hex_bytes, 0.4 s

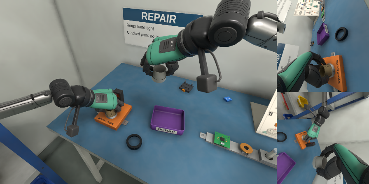R 63 227 356, 12 83 54, -98 -1 22, 34, tips 16 21 124, 23 71 125, 6 70 125, -10 43 56, -22 42 51. L -117 419 374, -8 87 48, -99 0 -17, 34, tips 15 -21 124, 24 -70 125, 6 -71 125, -10 -40 63, -21 -39 57. Base. Head 1 32. Camera 479, 0 66 75, 100 0 0

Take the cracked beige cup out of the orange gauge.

82284B822800800800CCD8008008008008008008008008008008008008008008006A686C5B47E57FE7CBCD38037D980380980B8117F581080A8028027D08007F37EA800800800800800
